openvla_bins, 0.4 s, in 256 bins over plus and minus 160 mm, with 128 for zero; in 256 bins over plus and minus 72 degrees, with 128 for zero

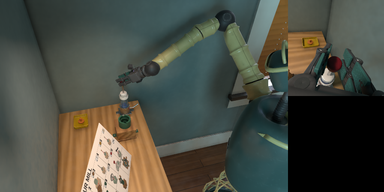R -140 -97 1432, -81 26 52, 28 -61 74, 32. Base. Camera 1099, 0 -77 -64

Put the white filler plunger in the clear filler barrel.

128 148 144 128 128 128 50 128 128 128
